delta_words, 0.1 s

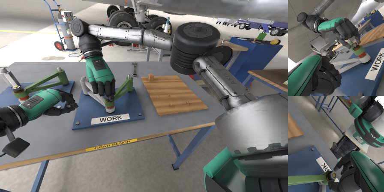R -108 278 325, 0 100 0, 59 0 -80, 14, tips 16 26 124, 15 67 126, 6 43 74, -10 40 66, -21 39 60. L -234 317 284, 22 80 55, -31 59 -74, 0, tips 15 -41 123, 21 -51 125, 4 -50 125, -12 -51 122, -27 -53 110. Base. Head -31 30. Camera 373, 7 64 77, 99 -11 0

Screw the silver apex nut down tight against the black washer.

R right 0 tipaway 0 close 4t500505500i500494500m500500500l500500500 L right 0t501497499i500502499m500500500r500500500l500500500 B500500500
